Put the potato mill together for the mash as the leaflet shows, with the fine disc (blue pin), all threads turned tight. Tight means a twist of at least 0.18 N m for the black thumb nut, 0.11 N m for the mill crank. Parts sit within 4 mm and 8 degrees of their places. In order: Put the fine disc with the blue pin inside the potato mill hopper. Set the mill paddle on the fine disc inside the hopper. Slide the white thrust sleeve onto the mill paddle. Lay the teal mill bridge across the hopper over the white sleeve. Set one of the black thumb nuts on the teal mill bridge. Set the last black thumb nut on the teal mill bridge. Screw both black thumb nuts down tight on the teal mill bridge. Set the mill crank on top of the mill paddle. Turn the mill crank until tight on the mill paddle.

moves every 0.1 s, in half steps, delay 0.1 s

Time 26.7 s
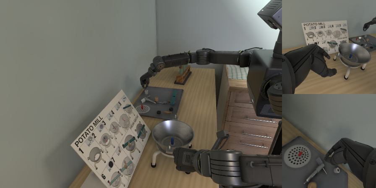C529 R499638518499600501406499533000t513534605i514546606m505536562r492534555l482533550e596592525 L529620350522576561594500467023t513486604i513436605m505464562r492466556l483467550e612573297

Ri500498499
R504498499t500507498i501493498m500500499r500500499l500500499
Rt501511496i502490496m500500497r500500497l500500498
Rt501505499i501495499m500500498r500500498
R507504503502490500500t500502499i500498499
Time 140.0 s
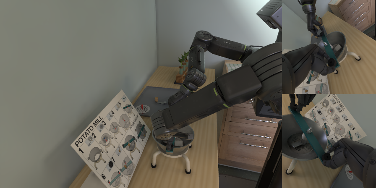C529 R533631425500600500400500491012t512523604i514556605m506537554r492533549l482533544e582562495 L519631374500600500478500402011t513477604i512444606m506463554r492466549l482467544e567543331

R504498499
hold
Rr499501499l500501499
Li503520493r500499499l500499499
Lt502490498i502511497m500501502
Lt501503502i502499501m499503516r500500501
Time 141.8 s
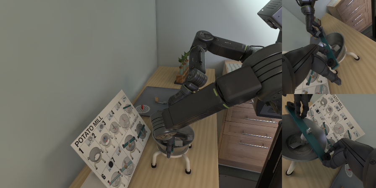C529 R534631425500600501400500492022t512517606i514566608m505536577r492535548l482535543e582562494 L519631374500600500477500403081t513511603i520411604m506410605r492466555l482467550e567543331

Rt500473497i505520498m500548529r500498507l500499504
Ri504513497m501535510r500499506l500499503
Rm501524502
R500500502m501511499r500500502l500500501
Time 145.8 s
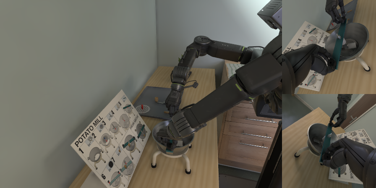C529 R533631425500600500443500418019t512523604i521554606m505554605r492535547l482534543e584569506 L519631374500600500545500411018t512477604i520445605m506447605r491465547l482465543e575535331

R502498502500550500500 L504498501500540500500
R502498502500550500500 L504498501500540500500
R502498502500550500500t503523491i497486495m499490496r500501500 L504498501500540500500
R504498501500550502500t502519494i497488496m499492497 L504498501500540500500
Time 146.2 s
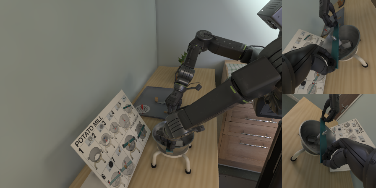C529 R533631425501600500423501436019t512523604i521554606m506554605r491535547l482535543e585561502 L519631374500600500525500403018t512477604i520445605m506447605r491465547l482465543e573538330

R502498502500550502500t503519494 L504498501500540500500
R502498502500550502500t503520493i498487496m500491497 L504498501500538500500
R502498502500550500500i498487496 L504498501500538500500
R502498502500550500500 L504498499500540500500
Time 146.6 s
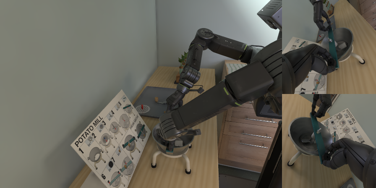C529 R533631425500600500409500458019t511522604i521554606m505554605r491536547l482535543e584559499 L519631374500600500505500400018t513477604i520445606m506447605r491465547l482465543e570540330

R502498502500550500500t504519494i497488496m500492497 L504498499500540500500
R504498501500550500500e490492467 L504498499500540500500
R504498501500548502500 L504498499500538500500
R504498501500536502500 L504498499500528500500
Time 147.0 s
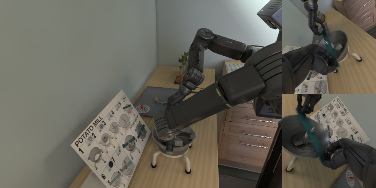C529 R533631425500600500401500483019t510522604i521554606m506554605r491536547l482535543e583558495 L519631374501600500484500401018t514477604i520444606m506447605r491465547l482465543e567542331

hold
Rt507522493i497487496m499491497
Rt507525491i497485495m499490496
Rt508527489i497484494m499489495
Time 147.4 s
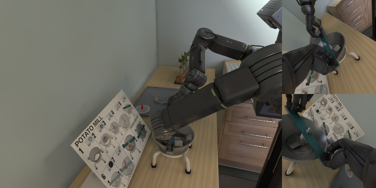C529 R533631425500600500400500492019t510523604i520554606m505554605r491536547l482535543e582558493 L519631374501600500477500403018t514477604i520444606m506447605r491465547l482465543e566543332

Rt508527490 Lt500475490i498517494r500499500
L504498501
hold
hold
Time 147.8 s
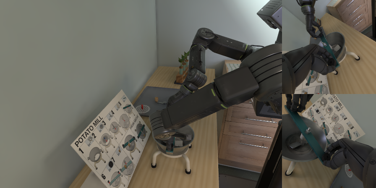C529 R533631425500600500400500492018t510523604i520554606m505553605r491536547l482535543e582558493 L519631374501600500477500403018t514477604i521444606m506447605r491464547l482465543e566543332

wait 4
Rt509527489
Rt509526490m500490496 Lt499476491i497516495
R502498502500494500500t504513497i499492498m500495499 Lt499488497i499508498m500505498
R502498502500482500500t499500500i500499500m500501500 Lt501500500i501500500m500500501
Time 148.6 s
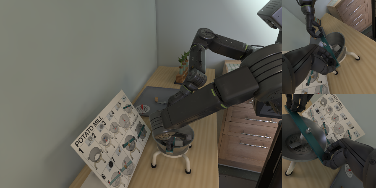C529 R533631425500600500400500491019t511523604i520554606m505553605r491536547l482535543e582558493 L519631374501600500477500403019t514477604i521444606m506447605r491464547l482465543e566543332

R504498501500460500500t499499500i500501500 Lt500501500i500499500m500499500
R504500501500434500500t500499500i499502500m500502500 L508498499t500501500i500498500m500499500
R504500501500412498500t500499500i499502500m500502500e514512548 L508498497t500502499m500498499
R504500501500400498500t500497500i500502500m500503500 Lt500503500i500497500m500497500
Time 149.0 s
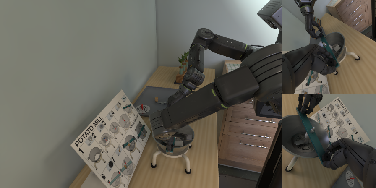C529 R533631425501600501407501464024t510520605i520558606m504556605r491536547l482535543e584559498 L519631374500600500477500403024t514479605i521441606m505445605r491464547l482465543e566543332

R502496502498396500500t501494500i500506499m500507500r500499503l500500502 L506496499t499505500i499495500m500492500r500500501l500501501
R502494500496396503500t502499500i500503499m501505500r500498508l500498504 Lt499501500i499498500m500495500r500502505l500502504
R500494500494414503500t502507500i500493499m501496500l501498507 Lt499494500i499507500m500500499r500502508l501502507
R500496502496444503500t501507500i500495500m501495500 Lt499494500i500507500m500501500
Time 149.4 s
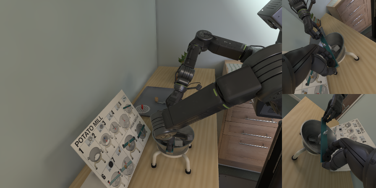C529 R534631425500600501438501422028t512519605i520560605m505560605r491534554l482533547e585565505 L520631374500600500477500403029t513481604i520440606m505439605r492466552l482467547e567543331

Rt501506500i500495500m500495500r500500502 Lt499495500i500508499
Rt501500500i499500500m500494500 Lt499500500i500504499l500500501
Rt500502499i500498499m500499499 Lt501490498i498508498m500505499l500500499
Rt500512496i499493498m500495497r500500499l500500499 Lt502480493i498512496m500510497r500500498l500500498
